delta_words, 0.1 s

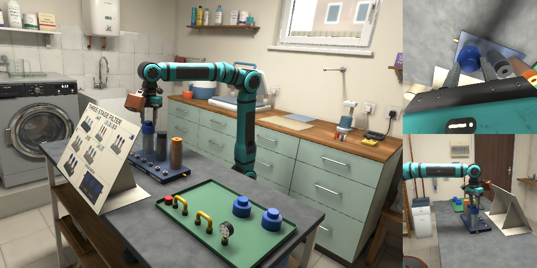R -216 336 1143, 0 100 0, 98 0 -21, 46. Base. Camera 1378, 2 31 95, 100 -7 0

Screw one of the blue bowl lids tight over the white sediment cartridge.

R right 0 ccw 24 B500500500
